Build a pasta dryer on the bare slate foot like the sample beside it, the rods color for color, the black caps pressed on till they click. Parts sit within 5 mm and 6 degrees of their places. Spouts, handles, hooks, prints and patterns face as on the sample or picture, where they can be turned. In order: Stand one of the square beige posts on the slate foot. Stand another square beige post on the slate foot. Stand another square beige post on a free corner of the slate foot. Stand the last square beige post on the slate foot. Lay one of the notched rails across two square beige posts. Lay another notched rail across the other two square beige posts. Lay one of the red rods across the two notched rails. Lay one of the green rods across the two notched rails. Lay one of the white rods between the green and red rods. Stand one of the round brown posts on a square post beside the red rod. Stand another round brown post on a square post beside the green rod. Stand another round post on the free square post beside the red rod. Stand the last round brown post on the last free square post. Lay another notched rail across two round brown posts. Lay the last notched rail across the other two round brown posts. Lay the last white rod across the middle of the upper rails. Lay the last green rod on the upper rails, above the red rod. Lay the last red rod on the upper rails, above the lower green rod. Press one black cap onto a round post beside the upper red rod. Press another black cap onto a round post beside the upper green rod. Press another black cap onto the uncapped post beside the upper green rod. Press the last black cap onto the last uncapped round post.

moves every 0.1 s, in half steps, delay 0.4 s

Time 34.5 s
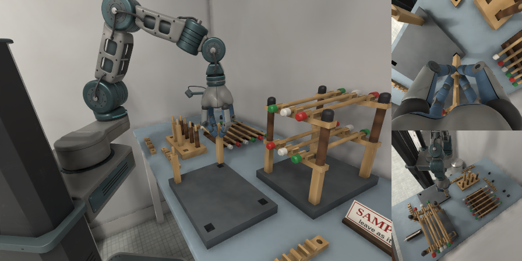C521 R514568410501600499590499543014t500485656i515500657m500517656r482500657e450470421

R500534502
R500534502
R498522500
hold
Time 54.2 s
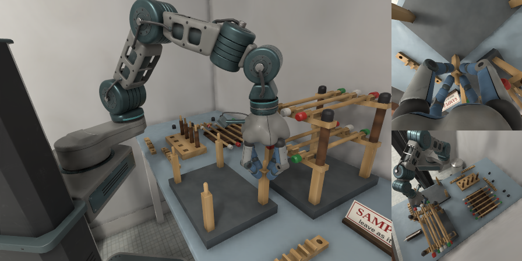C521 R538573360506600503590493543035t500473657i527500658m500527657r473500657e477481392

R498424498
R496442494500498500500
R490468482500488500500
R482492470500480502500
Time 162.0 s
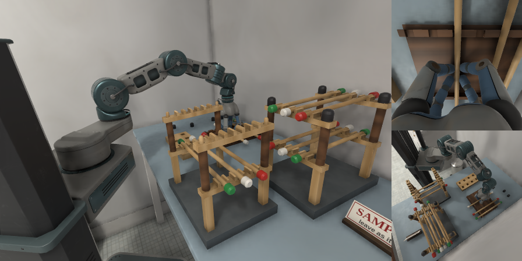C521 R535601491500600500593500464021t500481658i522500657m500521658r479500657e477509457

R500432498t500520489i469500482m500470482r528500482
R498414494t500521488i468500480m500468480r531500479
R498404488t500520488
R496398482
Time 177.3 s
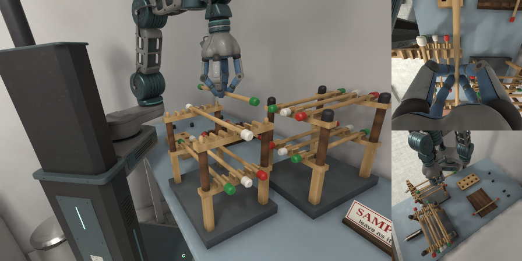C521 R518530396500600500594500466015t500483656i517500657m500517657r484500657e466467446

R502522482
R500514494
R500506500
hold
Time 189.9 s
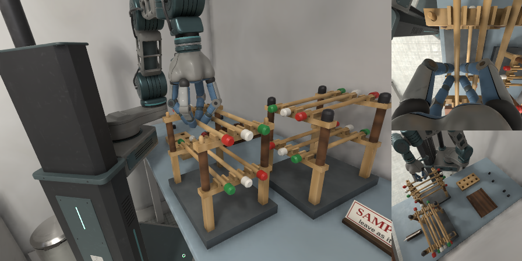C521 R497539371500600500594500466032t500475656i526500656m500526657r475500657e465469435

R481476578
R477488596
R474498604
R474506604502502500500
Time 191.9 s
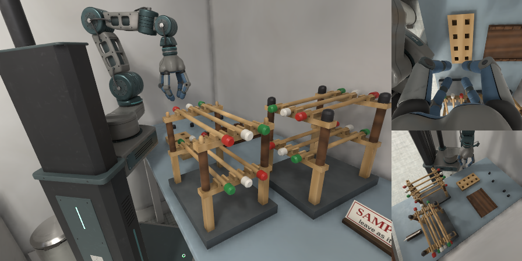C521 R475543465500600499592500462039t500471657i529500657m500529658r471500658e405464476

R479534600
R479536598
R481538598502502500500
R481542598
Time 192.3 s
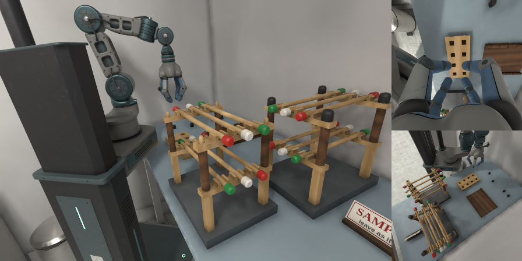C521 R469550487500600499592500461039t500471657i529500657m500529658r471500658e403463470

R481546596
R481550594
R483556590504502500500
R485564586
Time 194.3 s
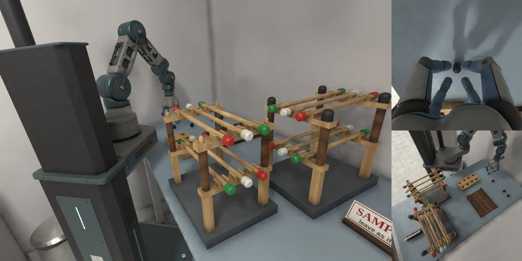C521 R458597539500600500591500459038t500472657i529500657m500528658r472500658e432475503

R500504500t500504500i496500500m500495500r506500500
R500502500t500504501i496500501m500495500r506500500
R500500500t500504501i496500501m500495500r506500500
R502490498t500501500i499500499m500498499r503500499
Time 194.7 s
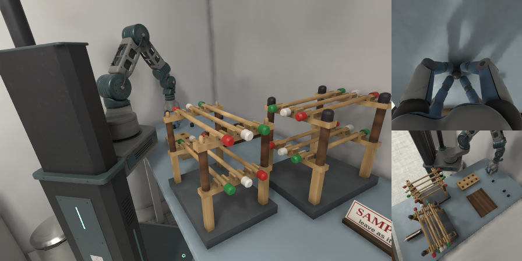C521 R458603539500600500591500459026t500477657i524500657m500522658r479500658e434478506

R506478494t500508495i486500492m500486492r514500492
R520464478t500516490i474500484m500474484r526500483
R537454461t500521486i467500478m500468478r533500476
R553450443t500520488i468500480m500469480r532500478e501472448
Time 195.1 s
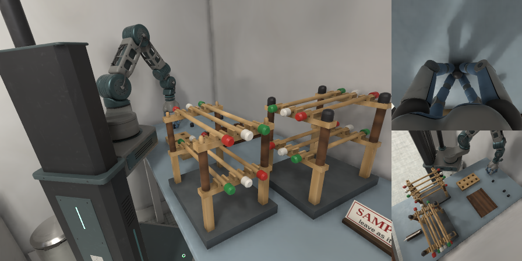C521 R458602539500600500591500459020t500480659i522500659m500519658r483500659e434478506

R563450431
R563450425498498500500r531500479
R563452421
R559452419
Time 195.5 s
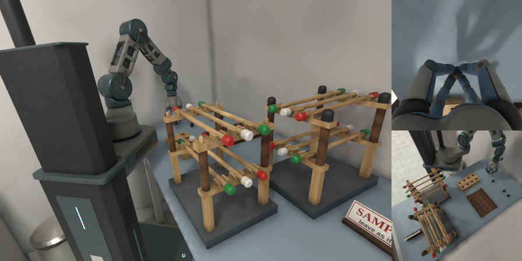C521 R465593531500600500591500459016t500482656i520500656m500517657r485500657e434472497

R555450417500498500500
R551450415
R547450415
R541448413
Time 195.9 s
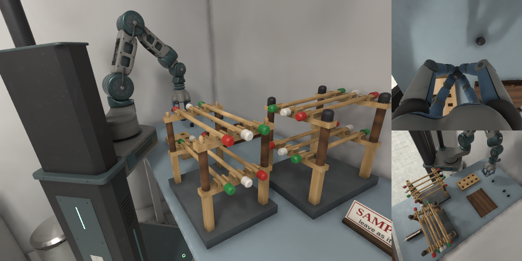C521 R479582514500600500592500460016t500482656i520500656m500517657r485500657e435467486

R537446411498498500500
R533446410
R529448408
R523446406498498500500
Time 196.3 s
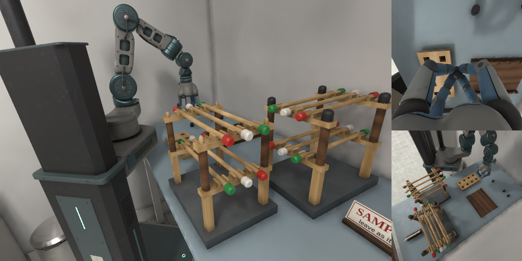C521 R489571495500600501592500461016t500482656i520500656m500517657r485500657e433464478

R519446404
R513446404
R507448404
R501448404500498502500
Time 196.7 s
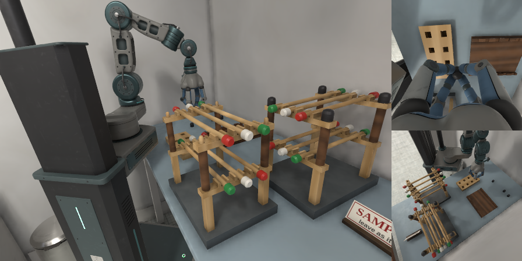C521 R495559475500600500593500462016t500482656i520500656m500517657r485500657e430462474

R497450402
R493450402498498500500
R487452402
R480454400t500518490i468500480m501470480
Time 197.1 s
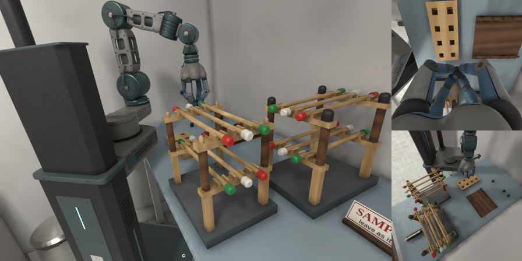C521 R497547454500600501593500463016t500482656i520500656m500517657r485500657e430462473

R476458400
R472462400498498502500
R465466401
R459472401
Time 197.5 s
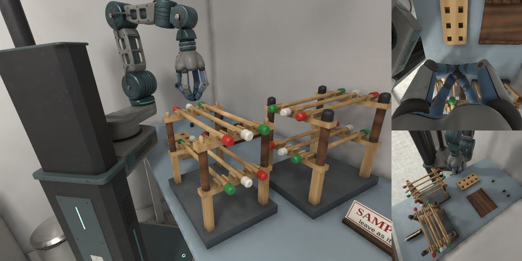C521 R494537432501600500593499464016t500482656i520500656m500517657r485500657e435462473

R457480403500498500500
R457492409e533500456
R461502421
R469516444
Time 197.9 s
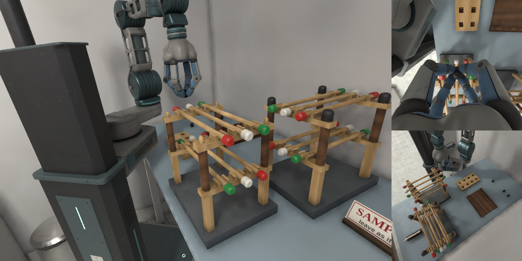C521 R486529411500600500594500465016t500482656i520500656m500517656r485500657e443462469

R481524464498500502500
R490524482
R496516494
Ri468500479m501470480r531500478
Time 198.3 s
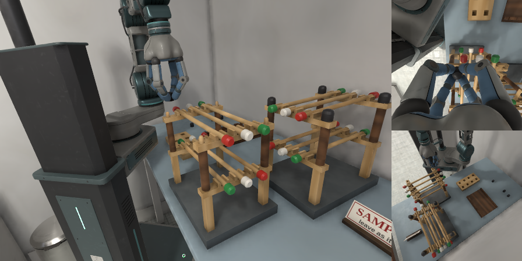C521 R477529394501600501594500466016t500482656i520500656m500517656r485500657e450462460

Rm501470480
Rm501470480
Rm501470480
Rm501470480
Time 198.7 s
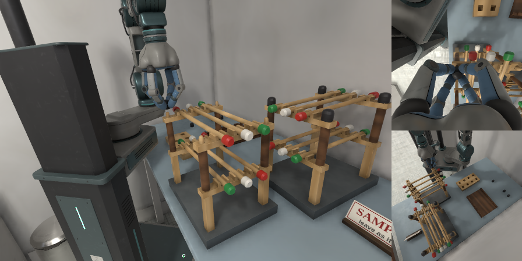C521 R476533392500600500594500466016t500482656i520500656m500517656r485500657e450462459

R502506498m501470480
R502510496m501470480
R502516496m501470480
R500522498m502470480
R500528500m502470480e508498500
R500532500m502470480
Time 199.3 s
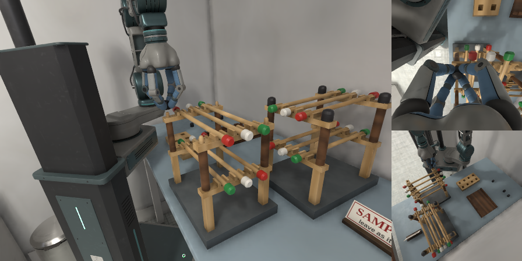C521 R476534391500600500594500466016t500482656i520500656m500517656r485500657e450463458

R500530500m502470480
R498532504m502470480
R500532504t500519490i469500481
R502530502
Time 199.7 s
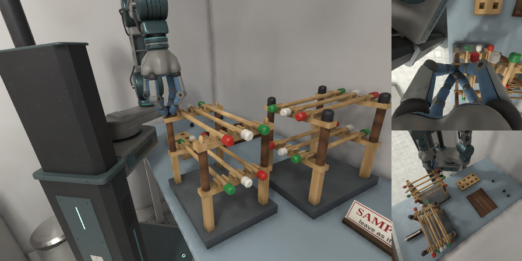C521 R476539391500600500594500466016t500482656i520500656m500517656r485500657e451462458

hold
hold
R502518504t500514493i476500487m500476486r524500486
R502506504t500505498i492500496m500492496r509500496
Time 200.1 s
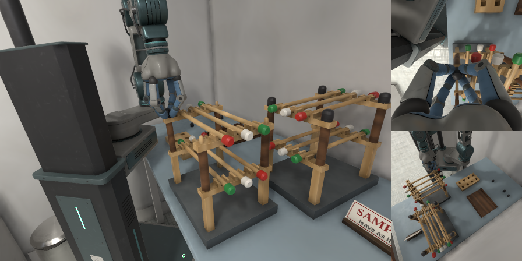C521 R476540391500600499594499466016t500482655i519500656m500517656r485500656e451462458

R500502502t500499500i501500500m500501500r499500500
R500500502t500497500i503500500m500503500r497500500
R500490500t500495500i504500500m500505500r495500500
R500476502t500491501i508500500m500510500r488500500
R502460504t500491501i508500500r489500500
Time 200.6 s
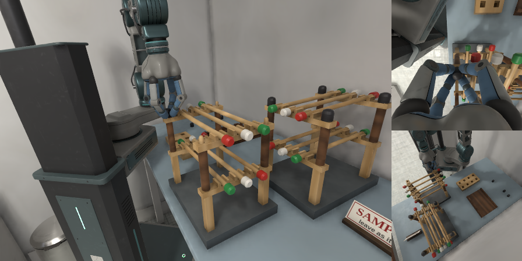C521 R476539391500600500594500466018t500481656i521500656m500518657r484500657e451463458

R506452512t500495501i504500501m500507501r492500500
R515460534
R525476558i500500501
R533494583500502500500
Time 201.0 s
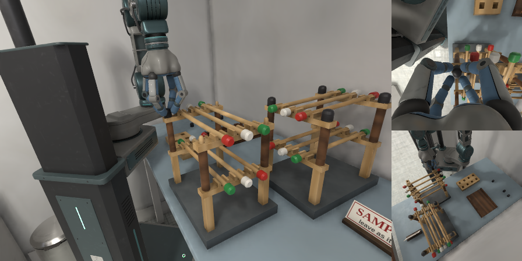C521 R476534392500600500594500466035t500472657i527500657m500526657r474500657e451462459

R539508595
R536520601
R534530603
R530536602502502498500
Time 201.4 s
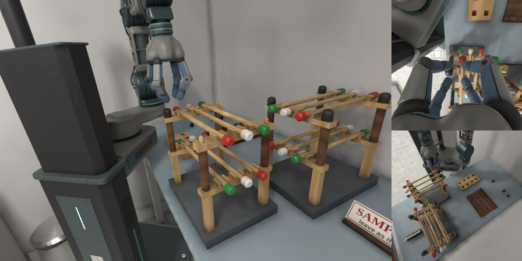C521 R481529403500600500594500466039t500471657i529500658m500529657r471500657e446462466

R526538600
R524540600502502500500
R522542600
R518546600
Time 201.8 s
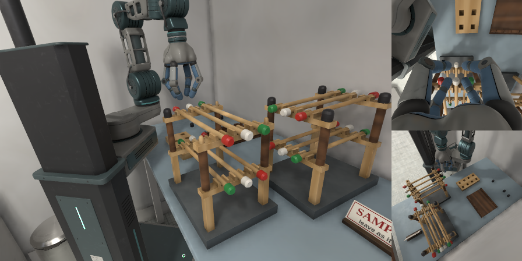C521 R489535425500600499594500465039t500471657i529500658m500529657r471500657e436463474

R517548598502502498500
R512548600
R510548600502502498500
R506550600
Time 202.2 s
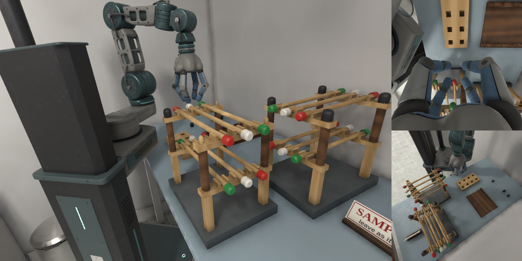C521 R494544447499600499593501464039t500471657i529500658m500529657r471500657e429462474

R505550600
R503550600502502498500
R499550600
R497550600502502500500
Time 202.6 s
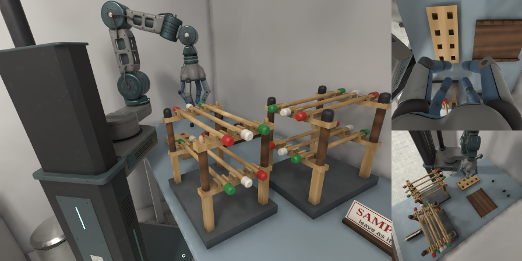C521 R496554469500600499593500462039t500471657i529500658m500529657r471500657e429462473

R495550600
R491552600
R489552600502502498500
R487550598
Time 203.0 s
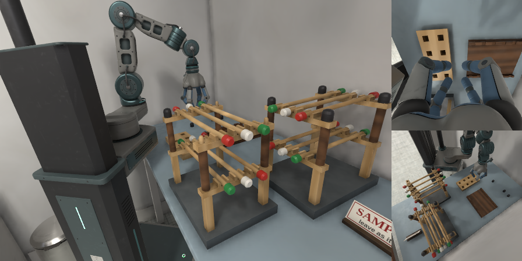C521 R496565490500600499592500461039t500471657i529500658m500529657r471500657e436463476

R485550598
R481550598
R479552596502502500500
R479550586
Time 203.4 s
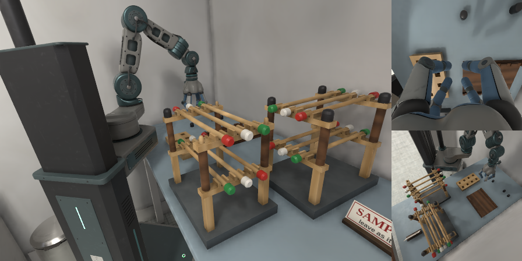C521 R493576512500600499592500460039t500471657i529500658m500529657r471500657e443467485

R481548572
R487544552
R492540532
R496530514
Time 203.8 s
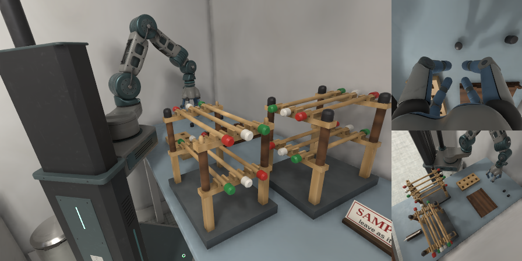C521 R488587532499600499591500459039t500471657i529500658m500529657r471500657e447474498

R498516504
R500506500
hold
hold
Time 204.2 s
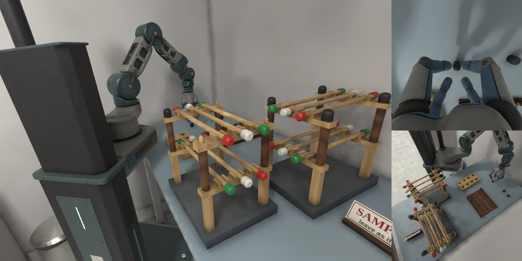C521 R486595540500600500591500459039t500471657i529500658m500529657r471500657e450479504

hold
R502516498t500504501i495500500m500495500r504500501
R504532496
R502534498t500505500i495500500m500495500
R500524500t500506500i494500500m500495500r505500500
